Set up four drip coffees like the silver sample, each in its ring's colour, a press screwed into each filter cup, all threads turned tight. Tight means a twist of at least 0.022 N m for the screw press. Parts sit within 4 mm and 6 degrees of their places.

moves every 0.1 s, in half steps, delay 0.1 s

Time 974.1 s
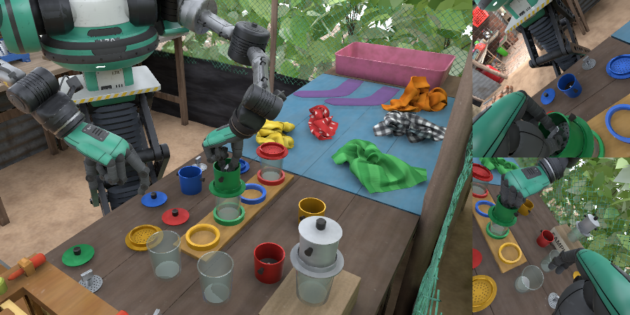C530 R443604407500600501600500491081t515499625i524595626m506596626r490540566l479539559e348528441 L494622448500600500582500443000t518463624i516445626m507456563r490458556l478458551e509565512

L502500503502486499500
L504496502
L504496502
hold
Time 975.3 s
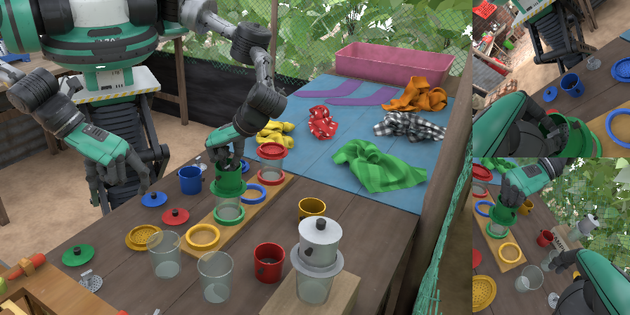C530 R443604407500600501600500491081t515499625i524595626m506596626r490540566l479539559e348528441 L495621448500600501587500450000t514464625i516444626m507455562r490457556l478458551e510565514

L500474500t500502500i499498500e506484501
L498468501t500504499i499495499m500500501
L499468503m500500502r500502503l500501501
L501478502t501501500m500502507r500502506l501502505
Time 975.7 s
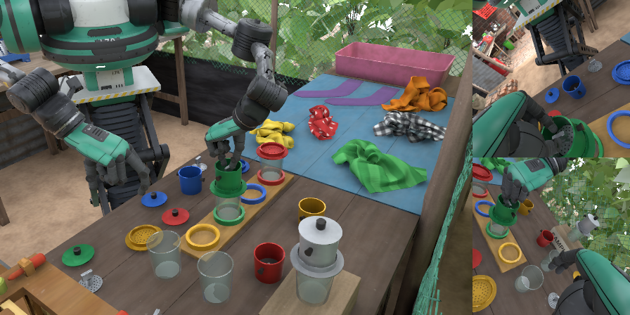C530 R443604407500600501600500491081t515499625i524595626m506596626r490540566l479539559e348528441 L495617448500600501587500450003t514466624i516442626m507455562r490457556l478458551e511562514

Lm500503506r500501504l500502504
Lm500501506r500500503l501501506
Lm499499504r500500502
Li500501500m499499504l501501504
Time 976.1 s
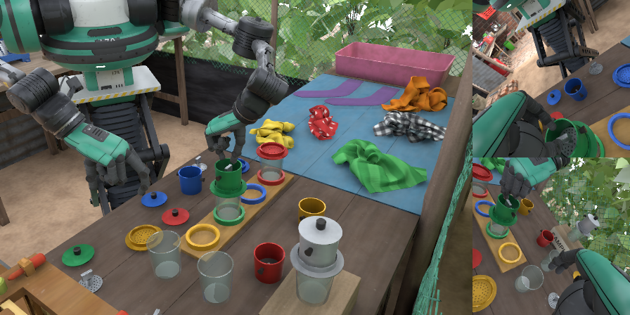C530 R443604407500600501600500491081t515499625i524595626m506596626r490540566l479539559e348528441 L495614448500600501587500450005t515468624i515438625m507457569r490459561l478460556e512561514

Lr500500502l500500502
Lm500500502r500500502l500500501
Lr500500502
L498500501r500500502
hold
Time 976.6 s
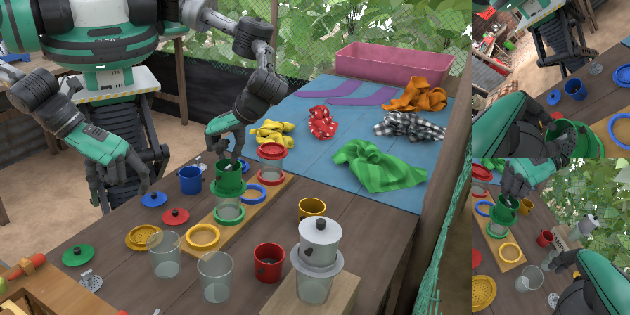C530 R443604407500600501600500491081t515499625i524595626m506596626r490540566l479539559e348528441 L495614448500600501587500450005t515468624i515439625m506457574r490459565l478461560e512562514

L500500500r500501501
hold
L503496501500488500500
L506490501500470500500
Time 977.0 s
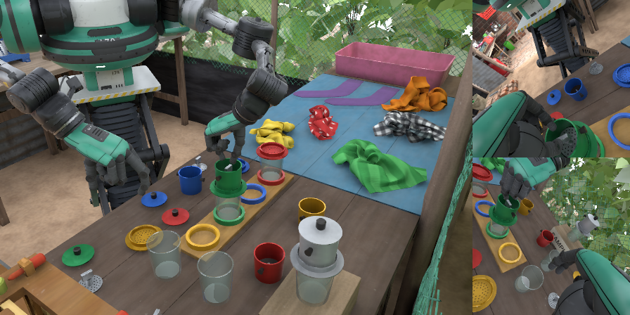C530 R443604407500600501600500491081t515499625i524595626m506596626r490540566l479539559e348528441 L495614448500600501587500451005t515468624i515439625m506457574r490460566l479461560e511562514

L511484502500450500500
L516476502498432501500
L517474501498422501500e544494571
L519474500498420501500
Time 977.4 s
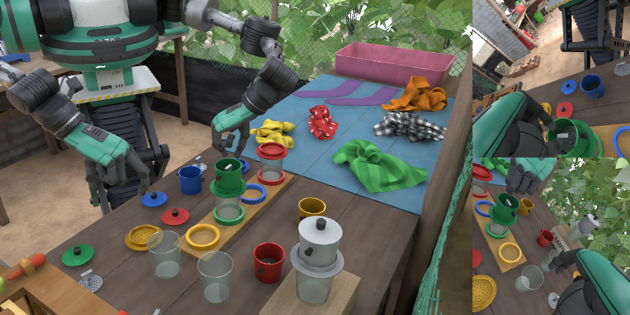C530 R443604407500600501600500491081t515499625i524595626m506596626r490540566l479539559e348528441 L497611448500600501599500490005t515468624i515439625m506456574r490460566l479461560e517562522

L517476501498426501500
L513478501498440501500
L508486502500460500500
L503492501500482500500
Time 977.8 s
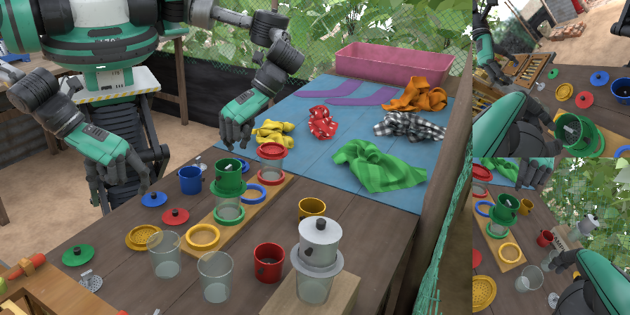C530 R443604407500600501600500491081t515499625i524595626m506596626r490540566l479539559e348528441 L501606449500600500592500538005t515468624i515439625m506456574r490460566l479461560e524561536

hold
hold
hold
L500500500 B500500502
B500500508
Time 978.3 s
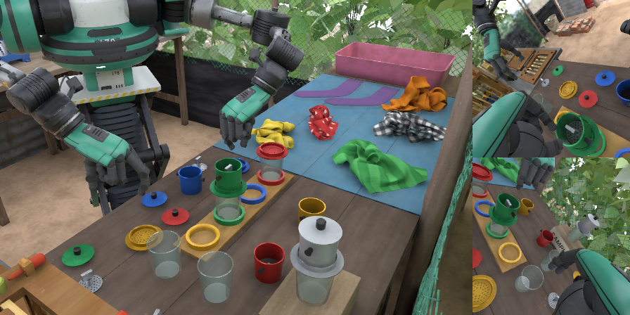C530 R443604407500600501600500491081t515499625i524595626m506596626r490540566l479539559e348528441 L501606448500600500591500542005t515468624i515439625m506456574r490460566l479461560e525560538

B500500517
B500500527
B500500536
L501500502 B499499544
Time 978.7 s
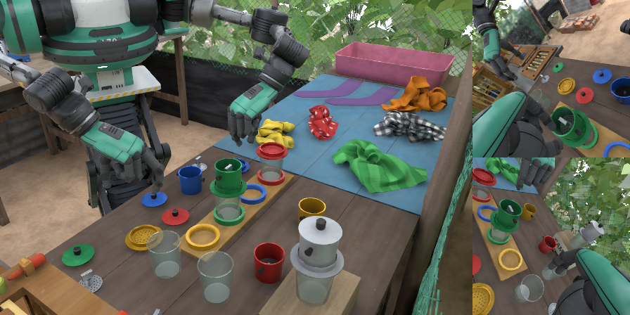C530 R451604409500600501600500497081t515499625i524595626m506596626r490540566l479539559e353528439 L506606454500600500588500548005t515468624i515439625m506456574r490460566l479461560e525560544

B499499552
B500500559
B500500565
B499499570
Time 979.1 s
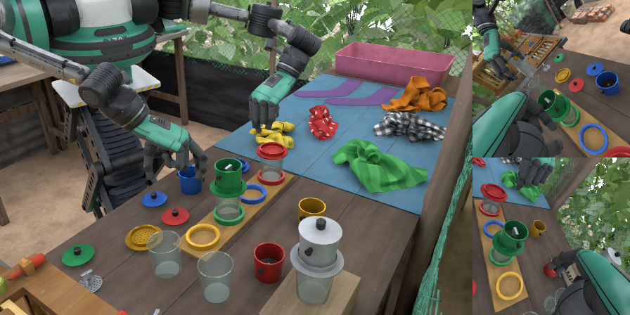C530 R472604419500600501599500513081t515499625i524595626m506596626r490540566l479539559e369528432 L519606473500600500579500561005t515468624i515439625m506456574r490460566l479461560e523560563

B499499575
B500499578
B500500581
B499500582
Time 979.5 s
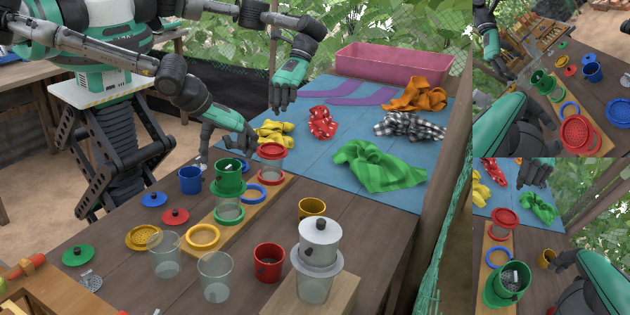C530 R498604438500600501594500535081t515499625i524595626m506596626r490540566l479539559e394528428 L531606501500600500563500578005t515468624i515439625m506456574r490460566l479461560e515560589

B499499582
B500499581
B500499580
B499500576
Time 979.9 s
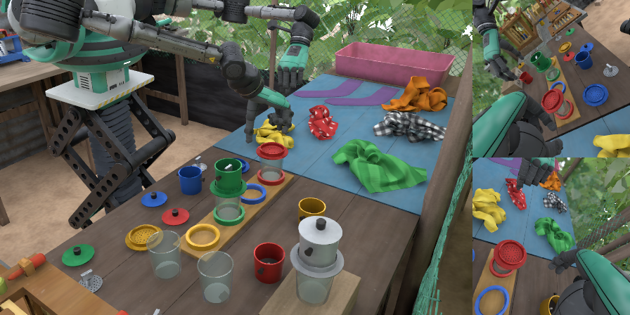C530 R520604464500600501582500557081t515499625i524595626m506596626r490540566l479539559e422528429 L537606534500600500542500591005t515468624i515439625m506456574r490460566l479461560e500560615

B499500572
B500500567
B500499561
B500499554
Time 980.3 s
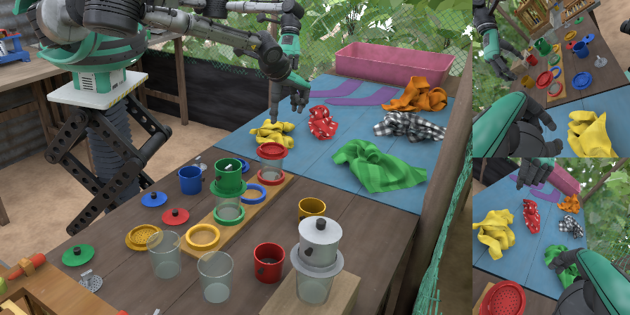C530 R534604491499600500568500573081t515499625i524595626m506596626r490540566l479539559e446528436 L536606563500600500522500598005t515468624i515439625m506456574r490460566l479461560e482560635

B499500547
B499500539
B500500530
B500500521
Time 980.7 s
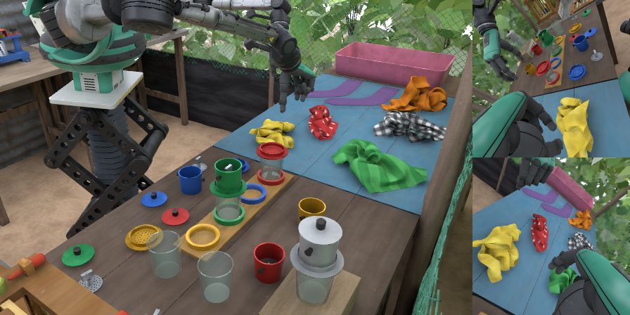C530 R539604509499600500558500582081t515499625i524595626m506596626r490540566l479539559e460528444 L532606580500600500509500600005t515468624i515439625m506456574r490460566l479461560e467560645

B500500511
hold
hold
hold
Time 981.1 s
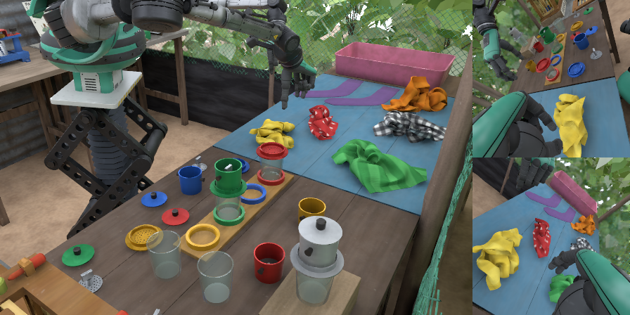C530 R540604513499600500555500583081t515499625i524595626m506596626r490540566l479539559e464528446 L531606584500600500506500600005t515468624i515439625m506456574r490460566l479461560e463560648

hold
hold
R483500478500502500500t500499500i500502500m500501500
R465502451500506500500
R450504428500510500500
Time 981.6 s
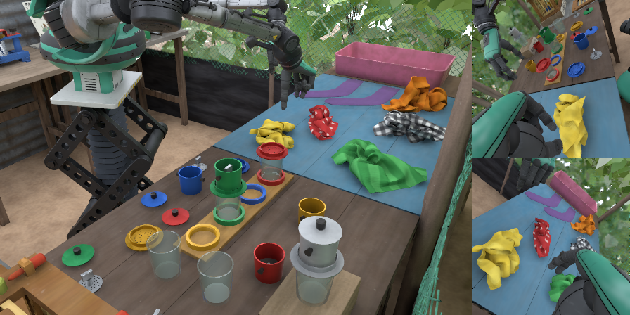C530 R539604511499600500556500583082t515498625i524595626m506596626r490540566l479539559e463528444 L531606584500600500506500600005t515468624i515439625m506456574r490460566l479461560e463560648

R440506415500512500500
R433506410500512500500e424482440
R433506410498510501500e418484444
R433506410498510501500
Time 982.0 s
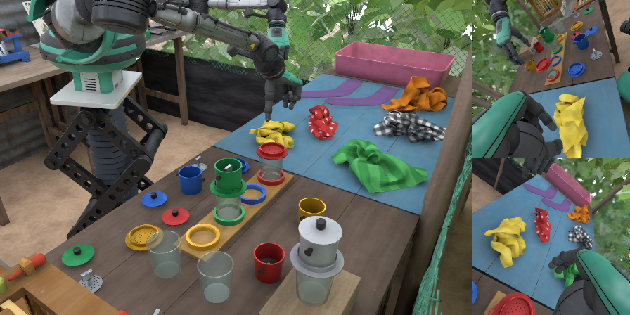C530 R527605494500600501563499578084t515498625i524597625m506596626r490540566l479539559e449525431 L531606583500600500506500600005t515468624i515439625m506456574r490460566l479461560e463560647

R433508410499512503500
R432506408499512503500
R432506408498512501500
R432506408498512501500
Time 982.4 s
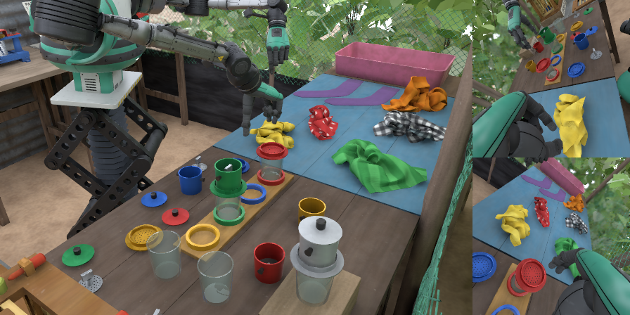C530 R513607475500600501569499572084t515498625i524597625m506596626r490540566l479539559e428529419 L531606584500600500506500600005t515468624i515439625m506456574r490460566l479461560e463561648

R433506410499510503500
R435508411499510503500e384646502
R433508410498512501500e397632525
R431508406497512502500
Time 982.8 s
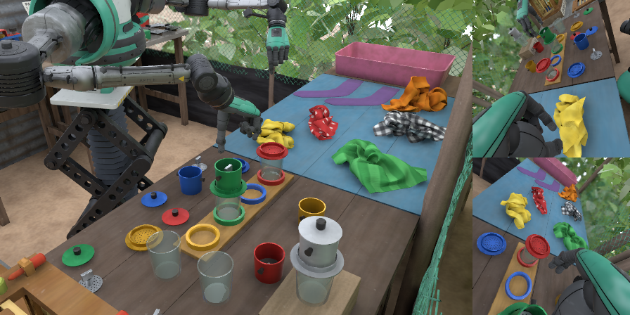C530 R499608456501600501575498566084t515498625i524597625m506596626r490540566l479539559e402555414 L531606583500600500506500600005t515468624i515439625m506456574r490460566l479461560e463561648

R431508406498512504500
R431508406498512504500
R433508405499512503500
R433508405498512501500e450522530
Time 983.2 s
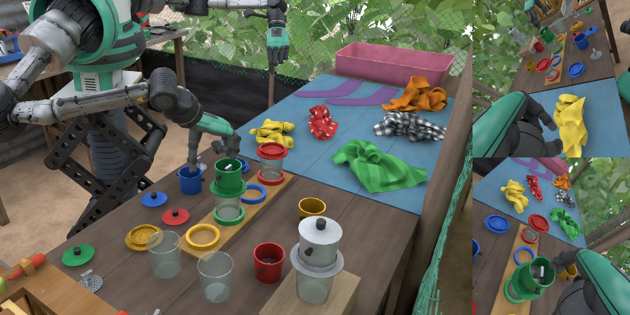C530 R485609437501600501581499559084t515498625i524597625m506596626r490540566l479539559e385573422 L531606584500600500506500600005t515468624i515439625m506456574r490460566l479461560e463560648

R431508406498510501500
R432514408499510503500
R437526412499512503500
R446554425498512504500
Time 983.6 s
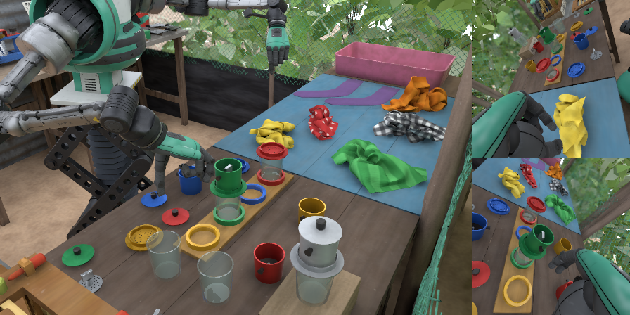C530 R471612417501600501585499552084t515498625i524597625m506596626r490540566l479539559e375578429 L531606584500600500506500600005t515468624i515439625m506456574r490460566l479461560e463561648

R458576444497512502500
R474580467498510501500e487512516
R487566484500508500500e493508512
R497538495
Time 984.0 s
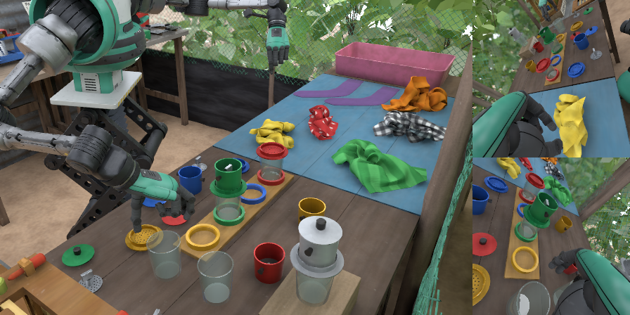C530 R462626405500600501589500545084t515498625i524597625m506596626r490540566l479539559e371582433 L531606583500600500506500600005t515468624i515439625m506456574r490460566l479461560e463561648

hold
hold
hold
hold
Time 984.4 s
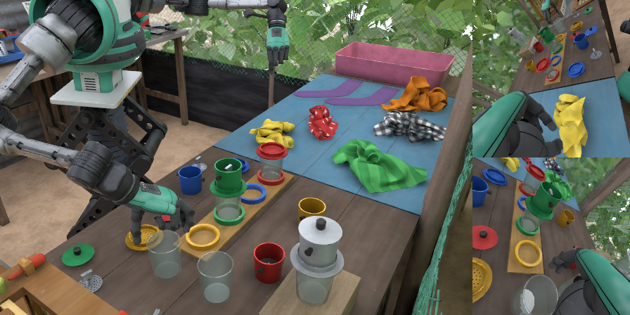C530 R462631405500600500590500543084t515498625i524597625m506596626r490540566l479539559e371582434 L531606584500600500506500600005t515468624i515439625m506456574r490460566l479461560e463560647

hold
R500516500498500501500
R503534501t500501500i500498500m500498500
R503542501t500504501
R502538499t500501500
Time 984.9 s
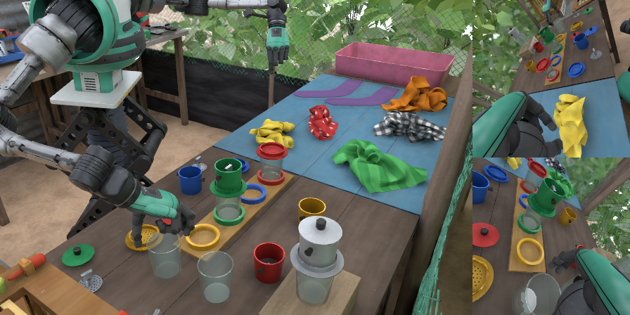C530 R462634405499600500590500543083t515498625i524596626m506596626r490540566l479539559e371583434 L531606584500600500506500600005t515468624i515439625m506456574r490460566l479461560e463560647

R499528498t500506500i500494500m500494500
R500518500t499509499i500489500m500489500
R498510501t499509500i500489500m500488500
Rt500509500i500496500m500495500
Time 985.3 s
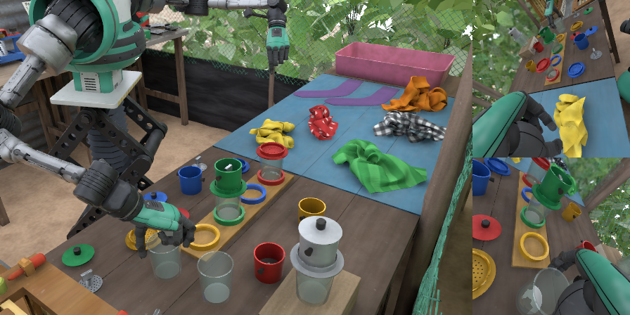C530 R462641405500600500590500543069t515505625i524589626m506589626r490540566l479539559e372585435 L531606583500600500506500600005t515468624i515439625m506456574r490460566l479461560e463560647

Rt501500500m500499500
Rt500505500i499498500m500498499r500500499l500500499
R500496500t500510500i499495500m500494499r500500497l500500497
R501478502500502500500t500513500i499494500m500493499l501500497
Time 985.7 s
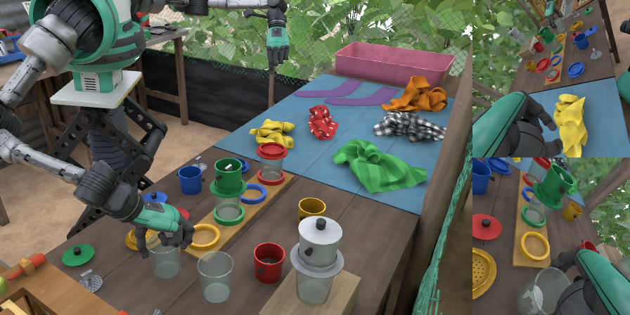C530 R462641405500600500590500543063t515507625i524585626m506586626r490540566l479539559e372585435 L531606584500600500506500600005t515468624i515439625m506456574r490460566l479461560e463560647

R506456506500506500500t500512499r500500497
R516442521500512500500t500512499i500493500m500493499r500500497l501501498
R530438538499516498500l501501498
R542450554499518498500r500500497l500500498e497492495
